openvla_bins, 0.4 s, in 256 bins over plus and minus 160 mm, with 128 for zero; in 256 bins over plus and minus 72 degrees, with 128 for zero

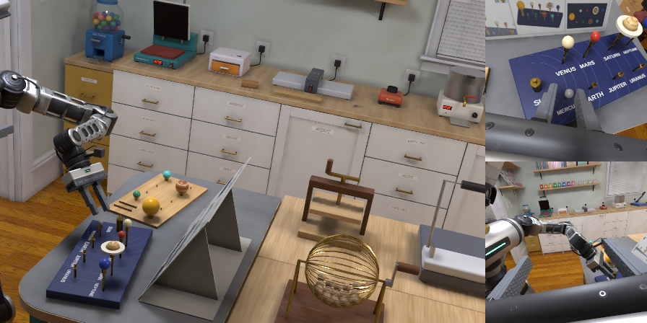R -591 -80 1442, 28 -28 92, 96 11 -26, 110. L -392 129 1716, 45 89 -9, -61 23 -76, 28. Camera 1826, 13 -91 -39

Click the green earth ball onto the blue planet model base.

128 128 128 128 128 128 255 139 97 168 130 110 119 71
